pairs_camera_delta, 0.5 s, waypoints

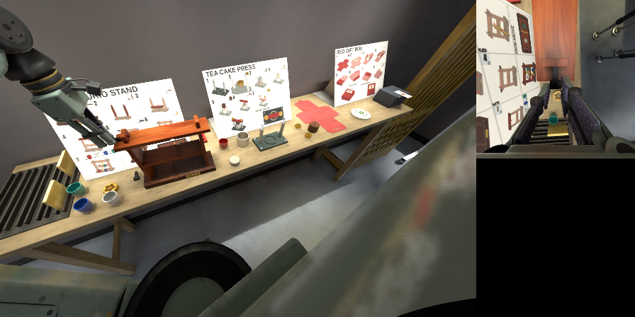R -378 -60 451, 12 61 78, 31 73 -61, 19. Base. Camera 1328, 0 -65 -76

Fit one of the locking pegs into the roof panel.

position x=+3 y=-1 z=+1 grip=-19
